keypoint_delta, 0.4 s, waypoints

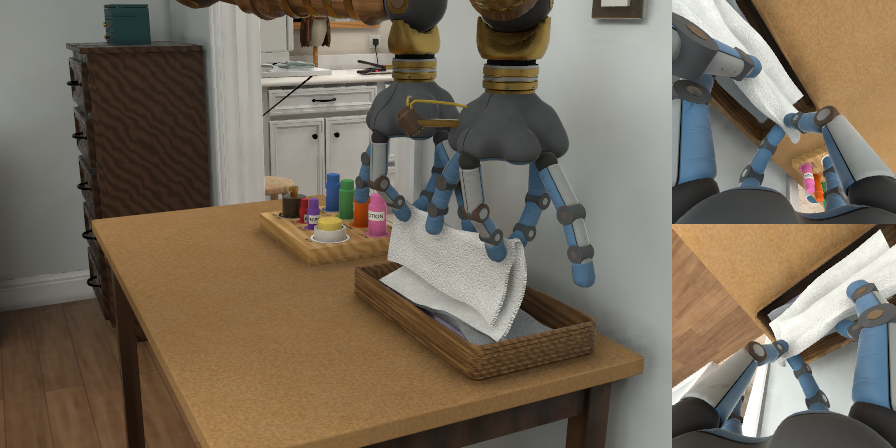R 191 263 832, 0 100 1, 82 0 57, 3, tips 0 -4 178, 115 0 177, 0 18 178, -116 0 177. L 105 266 1015, 0 100 1, -82 1 -58, 3, tips 0 13 175, 116 0 177, 0 -10 173, -115 0 177. Base. Camera 408, 0 27 96, 100 0 0

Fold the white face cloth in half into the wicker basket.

R496501492504500501496501496t500514491i501500500m500481489r500500500 L494501492503500501496500495t500493496i500500500m500509495r499500500 B500500500
